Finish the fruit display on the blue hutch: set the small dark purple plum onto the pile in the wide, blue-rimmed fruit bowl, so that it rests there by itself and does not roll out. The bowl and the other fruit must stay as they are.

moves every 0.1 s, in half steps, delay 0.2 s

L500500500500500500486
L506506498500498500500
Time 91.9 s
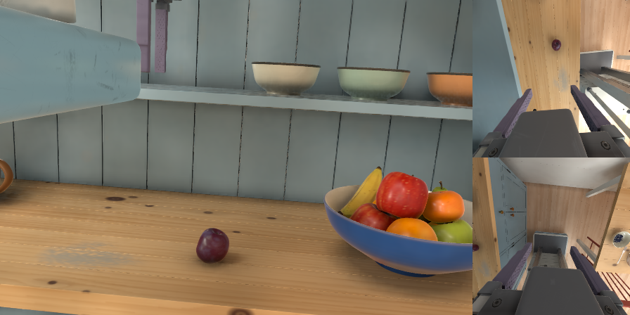C511 R537485273500600500491500400080e477393242 L469503415500600500491500400080e463396356

L513516494500494500500
L528536489500486500500
L540554482500478500500
L552568479500470500500
L559578474500464500500
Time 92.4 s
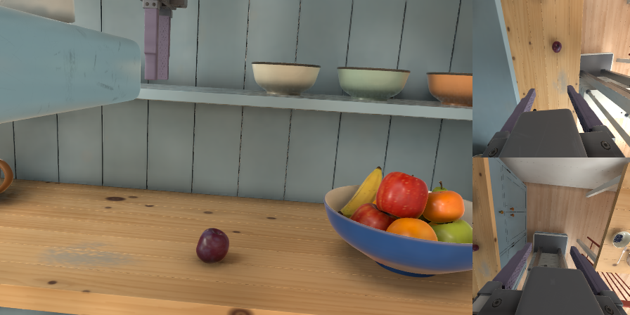C511 R537485273500600500491500400080e477393242 L472507414500600500496500400066e464396357

L561582474500460500500
L559582474500458500500
L555582475500458500500
L554584478502458499500
L550588479501458497500
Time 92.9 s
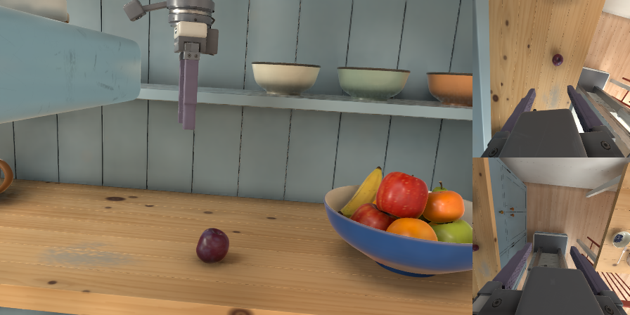C511 R537485273500600500491500400080e477393242 L485524408499600500525500403066e471402364

L546592480501458497500
L537594484499460498500
L528592489500464500500
L516580492500472500500
L507560496500480500500
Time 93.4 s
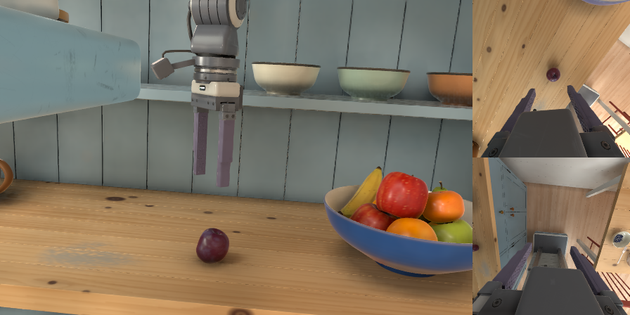C511 R537485273500600500491500400080e477393242 L495544404500600500554500416066e481412374

L502536499
hold
hold
L500500500
hold
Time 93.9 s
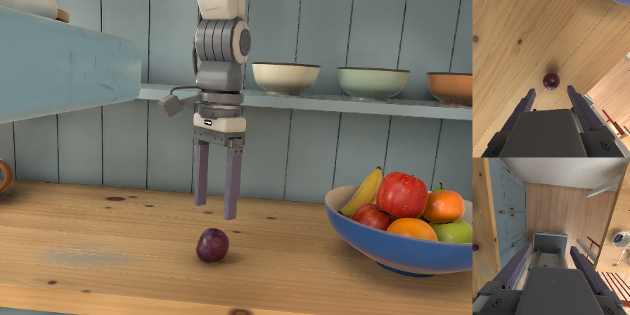C511 R537485273500600500491500400080e477393242 L496554403500600500563500422066e486421381

L500500500500500500496
L500508500
L500518500
L500536500
L500554500
L500562500502500499500
L500560500502500499495
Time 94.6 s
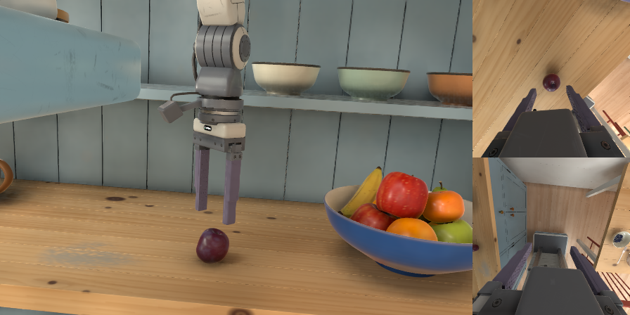C511 R537485273500600500491500400080e477393242 L496557403500600500563500422062e487424382

L500550500
L500538500
L500526500
hold
hold
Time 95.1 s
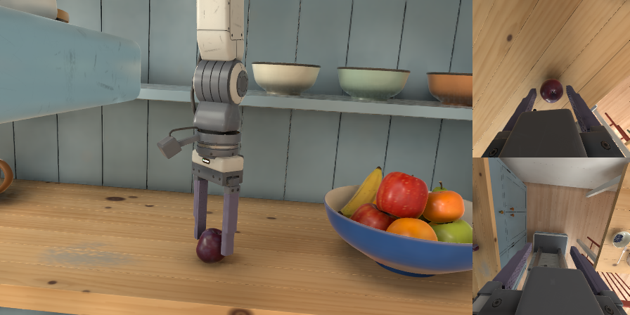C511 R537485273500600500491500400080e477393242 L496569404500600500563500422062e489434388

L500500500500498500495
hold
L500500500500500500495
hold
L500500500500500500495
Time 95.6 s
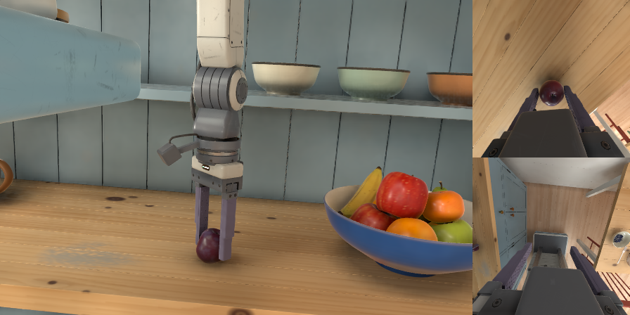C511 R537485273500600500491500400080e477393242 L496571404500600500563500423052e489435388

hold
hold
L500500500500500500495
hold
L500500500500500500505
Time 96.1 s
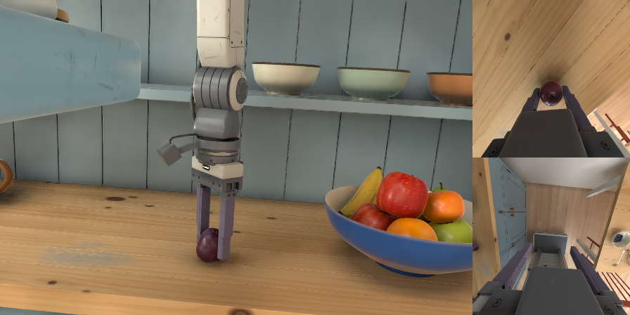C511 R537485273500600500491500400080e477393242 L496571404500600500563500423045e489435388

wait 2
L500484500
L500464500
L502434499503494497500
L507412502506486492500
L519394506509476489500
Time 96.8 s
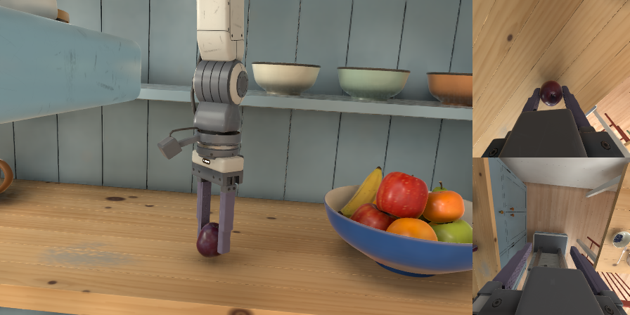C511 R537485273500600500491500400080e477393242 L496567404500600501564500423043e489433387

L535386511510470486500
L561394518513466483500
L581410522513464483500
L597432525515462482500
L607448530515462482500
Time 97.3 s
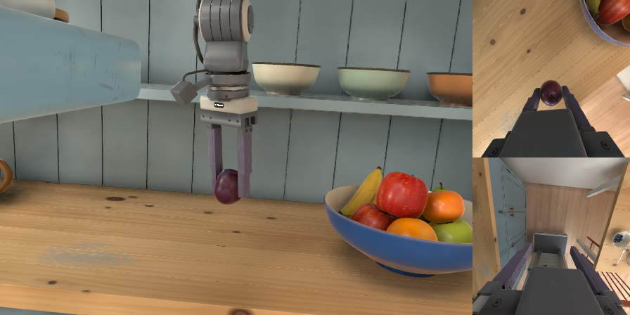C511 R537485273500600500491500400080e477393242 L504545406509599510578499437043e485415375

L607466530515464482500
L605478530513466483500
L600488528511468484500
L595492527511470484500
L593496526512470485500
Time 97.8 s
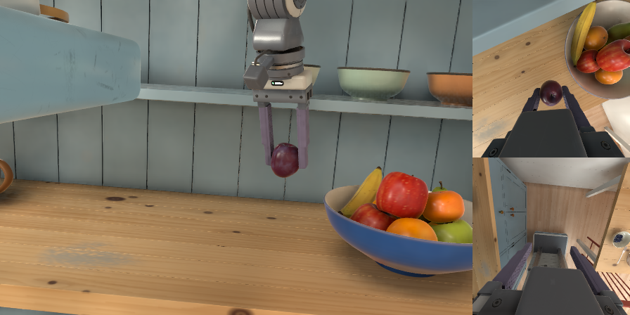C511 R537485273500600500491500400080e477393242 L526536412516596524591494460043e492411367

L600502528512470485500
L610508533512470485500
L607518536509476489500
L591528533506484492500
L563534525
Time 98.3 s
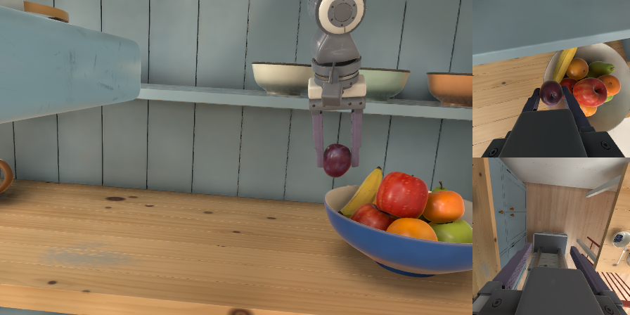C511 R537485273500600500491500400080e477393242 L548536418520591536597487480043e503418365

L538534519503496497500
L518524511
hold
hold
L500500500
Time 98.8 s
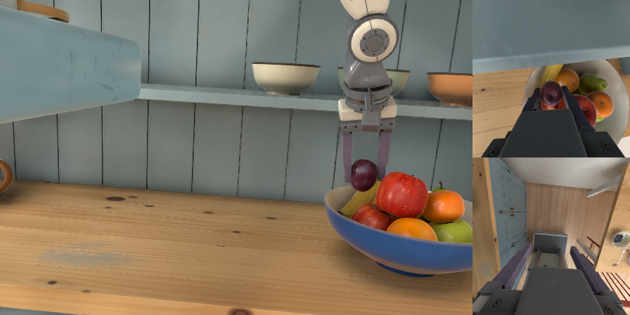C511 R537485273500600500491500400080e477393242 L560543423520590539598485485043e512428367

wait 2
L503502501
L505506503
L507508502
L508510504
L508508504
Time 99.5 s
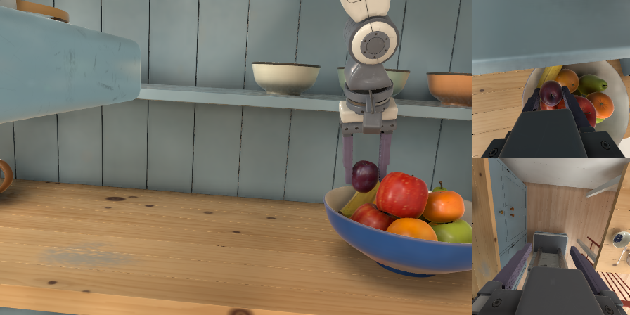C511 R537485273500600500491500400080e477393242 L560543423520590539598485485043e512429368

L508510504
L508510504
L508510504
L508510504
L508510504
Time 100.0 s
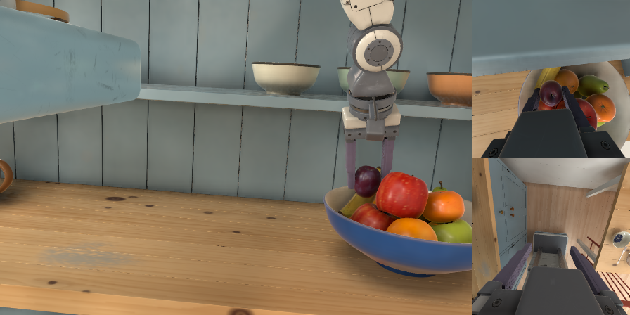C511 R537485273500600500491500400080e477393242 L562546424520590539598485485043e514432368

L508512504
L508510504
L507510502
L504508501
L503508501
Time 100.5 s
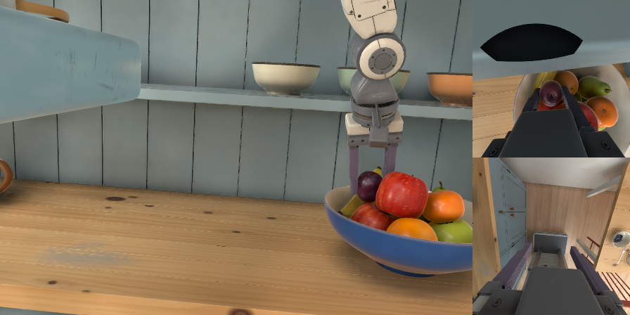C511 R537485273500600500491500400080e477393242 L564548425520590539598485485043e515435369

L503506501
L503506501
L501506502
L500506500
L500506500
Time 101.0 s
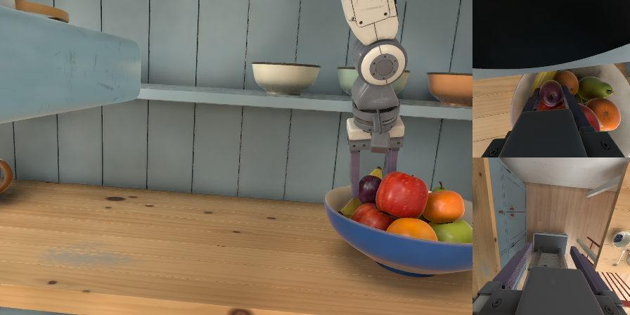C511 R537485273500600500491500400080e477393242 L564550425520590539598485485043e516437369

L500506500
L500506500
L500500500
hold
hold
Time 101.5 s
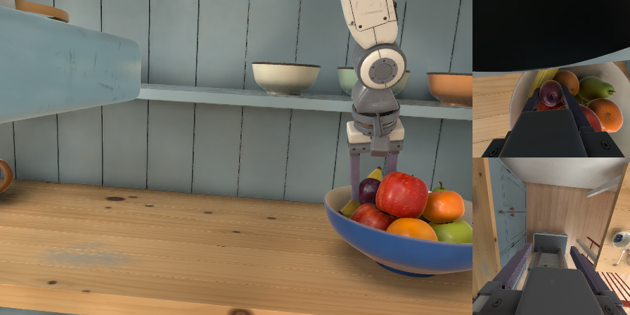C511 R537485273500600500491500400080e477393242 L564551425520590539598484485043e516438370

hold
hold
hold
L500500500500500500510
hold
hold
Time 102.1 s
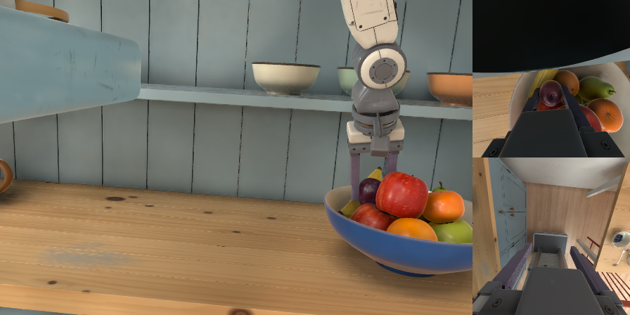C511 R537485273500600500491500400080e477393242 L564551425520590539598485485043e516438370

hold
L499498498
L496488495
L491476491
L487460485
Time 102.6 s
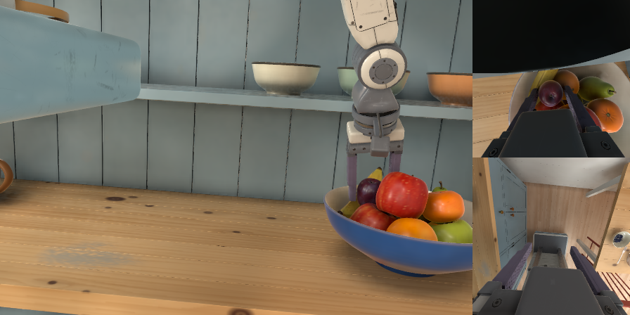C511 R537485273500600500491500400080e477393242 L564551425520590539598485485053e516438370

L482444478
L479422467
L475404458498500501526
L476398453
L480404454
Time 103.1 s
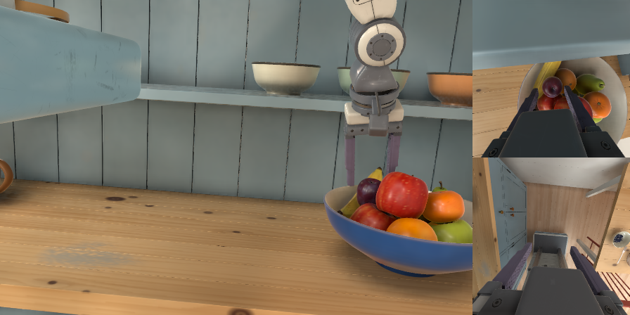C511 R537485273500600500491500400080e477393242 L561542422520590539598484485053e513428366

L485424463
L491446472
L495470485
hold
L499496498
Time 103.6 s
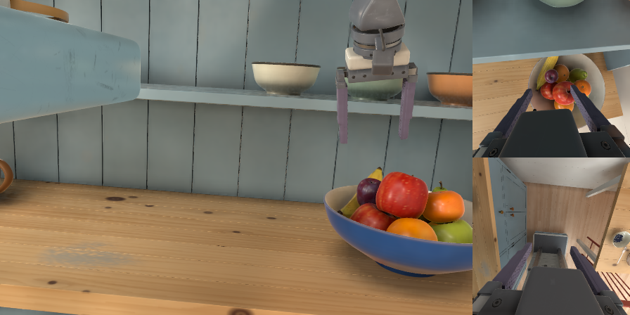C511 R537485273500600500491500400080e477393242 L558523413520590539598484485079e505412357

hold
hold
hold
hold
hold
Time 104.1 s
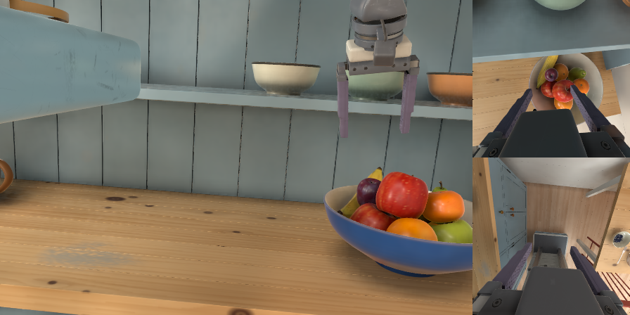C511 R537485273500600500491500400080e477393242 L557521412520590538598485485079e504411356

hold
hold
hold
hold
hold
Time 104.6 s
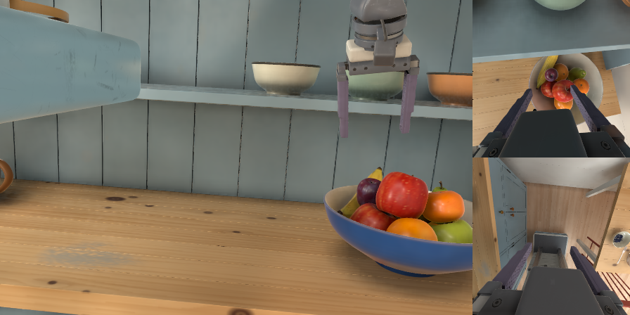C511 R537485273500600500491500400080e477393242 L557521412520590538598485485079e504411356

done
